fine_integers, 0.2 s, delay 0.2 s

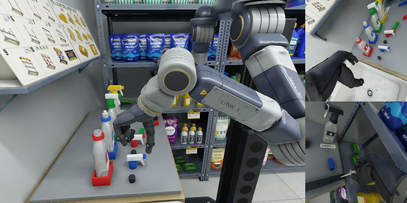R 316 -528 258, 0 0 -100, 77 -63 0, 8, tips 15 33 124, 24 54 125, 6 58 125, -10 40 63, -21 39 57. L 408 310 301, 0 0 -100, -81 59 0, 57, tips 15 -11 125, 24 -83 126, 6 -83 126, -10 -40 66, -21 -39 59. Base. Camera 384 679 563, -5 -93 -36, -100 5 -1
31622,-52820,25789,-28382,-13413,-78,804,1529,3317,12392,2396,5438,12530,576,5805,12501,-978,4034,6332,-2119,3946,5683,40807,30978,30086,-14198,28017,29,5705,1514,-1069,12461,2371,-8282,12568,574,-8268,12552,-973,-4044,6597,-2146,-3870,5946,0,0,0

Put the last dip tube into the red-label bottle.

32096,-51785,34037,-28099,-14035,-68,0,1524,3718,12292,2293,5091,12382,569,5494,12398,-975,4033,5971,-2090,3947,5408,40775,30949,30107,-14199,28019,18,5731,1519,-1078,12463,2369,-8299,12569,571,-8272,12548,-980,-4006,6553,-2124,-3873,5953,-3,1,0
